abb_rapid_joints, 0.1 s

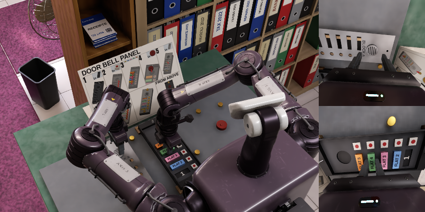R joints 94 12 -115 87 -66 5 77, 476 -29 51, 0 0 -100, -100 3 0, 19. L joints 99 21 -118 74 -68 15 52, 568 139 92, 0 0 -100, 100 -3 0, 60. Torso joints 818. Base. Camera -305 503 1441, 54 -34 -77, -54 -84 0
T_ROB_R: MoveAbsJ [94.1,12.3,-115.4,87.2,-65.5,4.7,76.8], vmax, fine, tool0;
T_ROB_R: g_MoveTo 18.8;
T_ROB_L: MoveAbsJ [99.0,20.8,-118.3,74.2,-67.8,14.6,52.5], vmax, fine, tool0;
T_ROB_L: g_MoveTo 59.7;
Set_torso [818.5];
Set_base [0.0,0.0,0.0];

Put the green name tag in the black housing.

T_ROB_R: MoveAbsJ [93.8,11.9,-115.4,86.2,-65.6,4.9,76.8], vmax, fine, tool0;
T_ROB_R: g_MoveTo 0.0;
T_ROB_L: MoveAbsJ [99.0,20.6,-118.3,73.8,-67.8,14.8,52.3], vmax, fine, tool0;
